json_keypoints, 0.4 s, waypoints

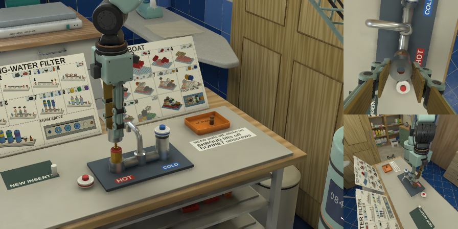R 659 -447 178, 1 -1 -100, 2 100 -1, 43. Camera 1171 810 886, -44 -78 -44, -87 49 1
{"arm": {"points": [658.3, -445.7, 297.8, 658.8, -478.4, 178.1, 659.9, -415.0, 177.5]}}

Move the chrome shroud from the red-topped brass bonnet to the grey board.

{"arm": {"points": [658.4, -508.1, 323.1, 658.2, -535.4, 203.2, 659.1, -481.6, 203.0]}}
